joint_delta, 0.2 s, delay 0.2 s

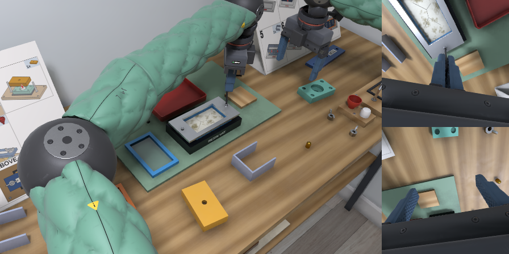R joints 108 70 -95 104 98 -99 -55, 718 -489 138, 0 0 -100, -100 -1 0, 100. L joints 102 -3 -92 72 -78 91 -58, 774 -299 119, 0 0 -100, 74 -68 0, 4. Torso joints 452. Base. Camera 302 246 667, 53 -48 -70, -63 -78 6

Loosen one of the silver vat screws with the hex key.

R501500500501500500500500 L504502494504505492581496 B500500500
